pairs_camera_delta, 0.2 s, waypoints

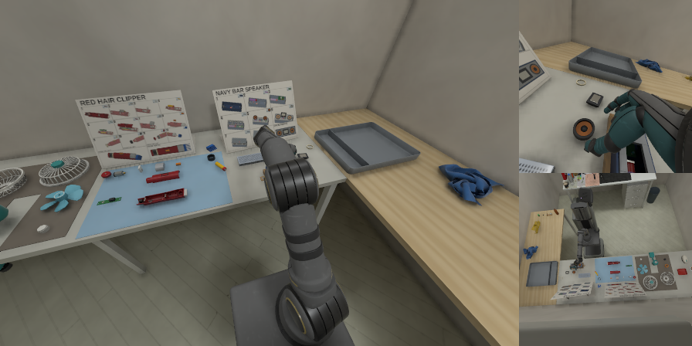R 120 -83 786, -1 28 96, 100 -3 2, 37, tips 13 5 105, 13 74 106, 5 36 62. Base. Head -16 44. Camera 549, 0 -72 -70

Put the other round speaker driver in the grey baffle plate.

position x=+1 y=+0 z=+3 rotation rx=+0.3 ry=+0.1 rz=+0.0 grip=+1 thumb thumb_x=+0 thumb_y=+0 thumb_z=+0 index index_x=+0 index_y=+0 index_z=+0 middle middle_x=+0 middle_y=+0 middle_z=+0 | base forward=+0 left=+0 turn_left=+0.0
